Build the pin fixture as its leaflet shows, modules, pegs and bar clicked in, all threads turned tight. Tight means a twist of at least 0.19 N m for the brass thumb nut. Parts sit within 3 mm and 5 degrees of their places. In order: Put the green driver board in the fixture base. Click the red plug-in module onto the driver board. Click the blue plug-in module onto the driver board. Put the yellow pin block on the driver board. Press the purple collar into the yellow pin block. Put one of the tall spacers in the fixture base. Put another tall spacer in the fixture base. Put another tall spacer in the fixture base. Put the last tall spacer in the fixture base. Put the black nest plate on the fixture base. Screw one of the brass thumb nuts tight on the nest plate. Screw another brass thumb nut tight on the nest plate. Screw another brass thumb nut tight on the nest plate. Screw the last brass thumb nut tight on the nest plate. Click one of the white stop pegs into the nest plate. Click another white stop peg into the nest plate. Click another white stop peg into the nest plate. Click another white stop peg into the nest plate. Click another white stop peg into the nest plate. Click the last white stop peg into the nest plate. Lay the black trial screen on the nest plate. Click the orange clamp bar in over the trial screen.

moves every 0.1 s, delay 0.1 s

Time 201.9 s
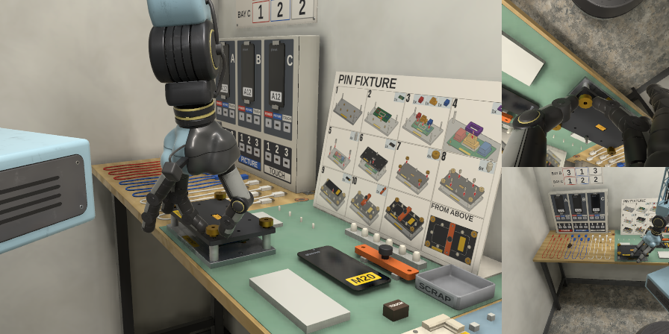C514 R491571441510597520409501540021t500477675i530605671m500521678r470605671e467390410

R498501501498500505500
R499500501497500506500
R499500501497500505500
R498500502498499505500
R498500502498499506500
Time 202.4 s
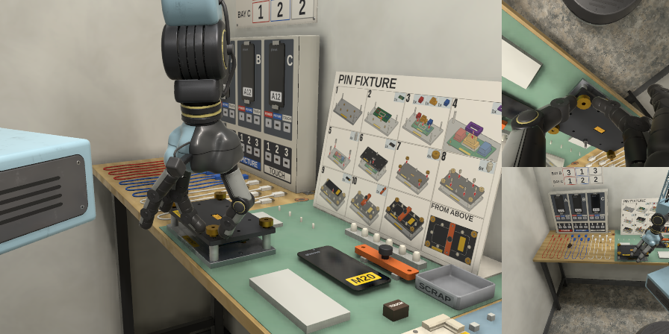C514 R490571441505598517409497541024t500474676i530606671m500521678r470606671e476390404

R499500501498500506500t500504499
R498500502497500506500
R493500496495501506500t500505499
R488501488493502506500t500507498
R497501484494503504500t500508498
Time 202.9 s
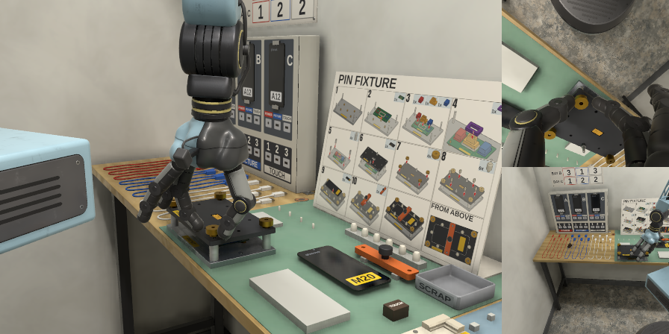C514 R489571441494599510409491541027t500471676i530606671m500521678r470606671e489393394

R516500484497504502500t500508498
R523500495499505501500t500502499i500505497m500501500r500504497
R515501511500505501500t500498501i500512492r500511492
R511501522500505500500t500497501i500513491m500501500r500513491
R517500525500505499500t500497501m500496499
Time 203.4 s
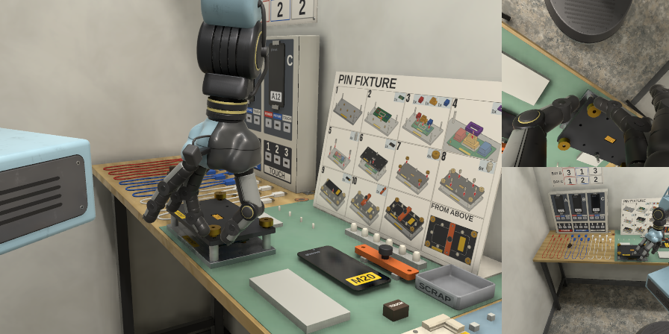C514 R493571436490599505413489548026t500478675i530610668m500527679r470610668e495395389

R507500521500505499500m500490498
R485500519500505500500m500488497
R476500508500505499500i500502499m500495498r500501499
R483500490500505499500i500503497m500499500r500502498
R486500479500505499500i500503498m500502501r500503497
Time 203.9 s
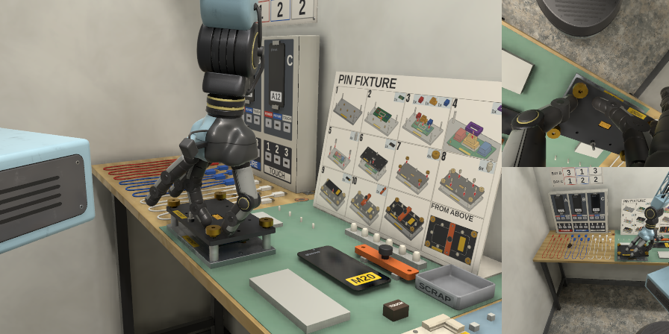C514 R491571446492600505418490556023t500475676i530620661m500521677r470620661e492396396

R480501477499505499500i500501499
R491501481499504499500t500505499
R513500480499504499500t500506499i500504496
R523500490499505500500t500503499
R517500509499505499500t500501500i500505496r500501499
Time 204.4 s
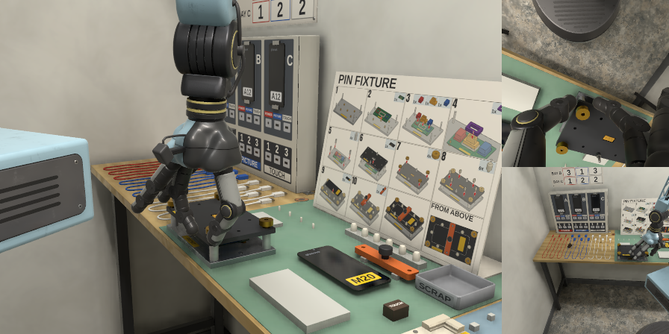C514 R489571436494600505422492563025t500474676i530621661m500523678r470623658e486392395

R514501520498505499500t500499500i500503497
R522500522499505498500i500504496
R511500519499504499500i500501499m500490497
R488500522499502499500m500489497
R477500512499500498500m500496499
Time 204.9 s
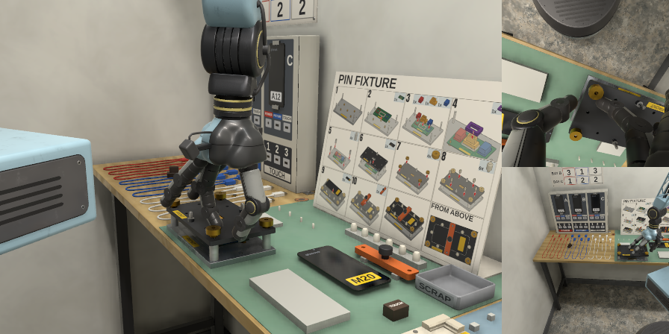C514 R497571443496600503428494569028t500475676i530624657m500525679r470624657e488395398

R481500493m500501500r500501500
R484500481499500499500m500502501
R478501481499500499500t500504499
R490500482499500499500t500505499
R511500478499500499500t500506499
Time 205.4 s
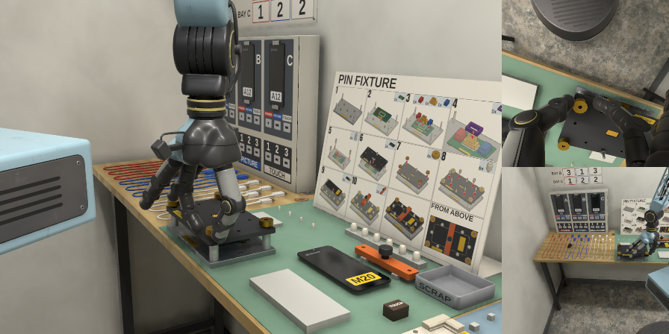C514 R487571441498600502428498569030t500470677i530624657m500523678r470625657e479392404

R522500488499500499500t500503500
R518500508499500499500t500501500i500501499
R516500519
R523500521t500499500m500495499
R511501519m500490498
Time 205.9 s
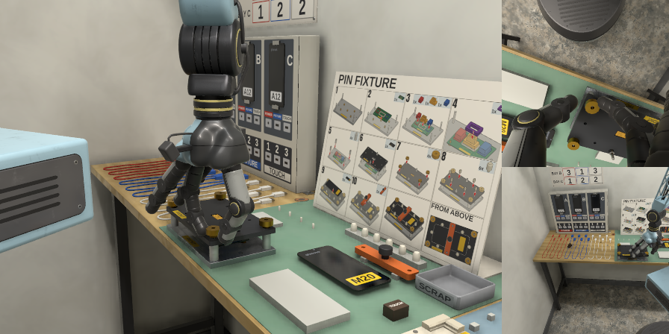C514 R493571439500600500427500568033t500475676i530625657m500532680r470625657e482393402

R489501522m500489497
R478500512m500494498
R481500492m500499500
R484500481m500502501
R478500481t500504499
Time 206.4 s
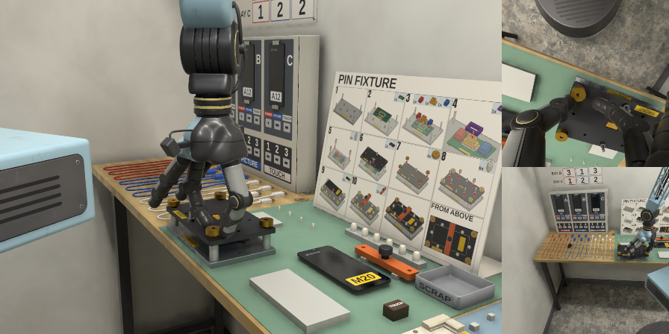C514 R491571445500600500427500569026t500471677i530625657m500521677r470625657e479393406

R490500482
R512500478t500506498
R522500488t500502499
R518500507
R509500515
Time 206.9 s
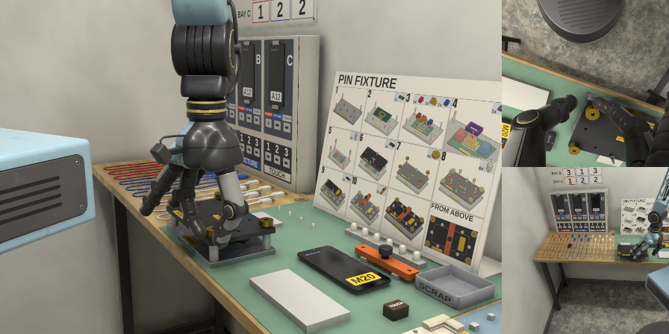C514 R491571435500600500428500569025t500475675i530625657m500524678r470625657e480392402

R508500512
Rt500499501m500492498
Rm500490498
R502501500m500488497
R509501504m500486497
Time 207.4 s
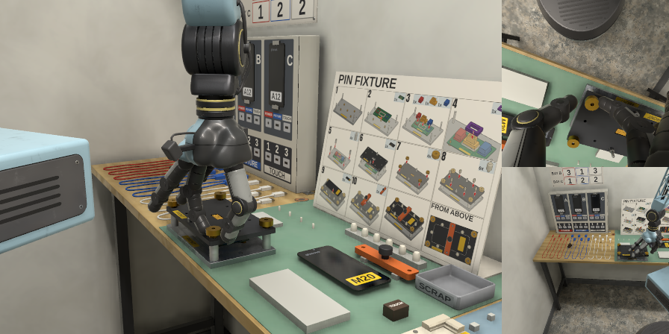C514 R493571439500600500427500569033t500474676i530625657m500531680r470625657e482393402

R517501510m500485496
R509501517m500483496
R489501521m500484496
R478499511m500494498
R481499492m500504501
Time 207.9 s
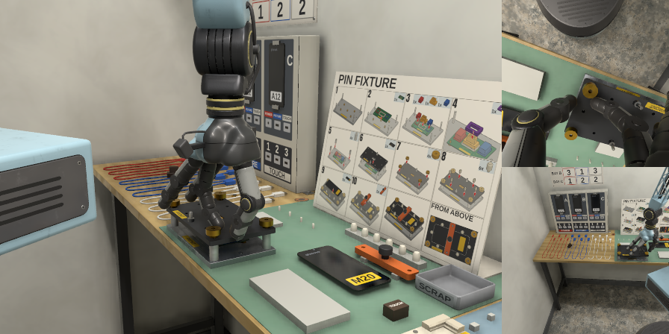C514 R495572445499600500428500569019t500474676i530625657m500517676r470625657e483394405

R484499483t500504499m500508502
R479500482t500505498
R490500482t500506498
R512500478t500507498
R522500488t500502499
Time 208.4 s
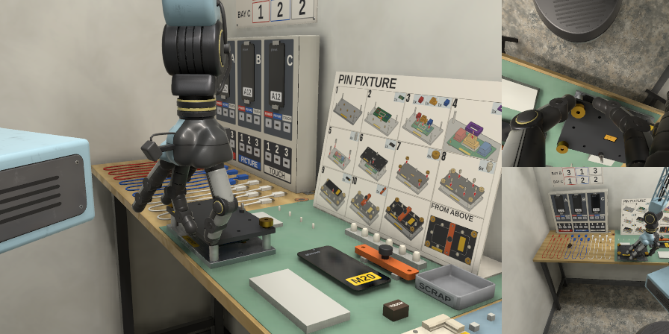C514 R486571439500600500427500569026t500473676i530625657m500522678r470625657e476392405

R518500507
R516500519t500499500
R523500521
R511501519t500499501m500490498
R489500521m500489498
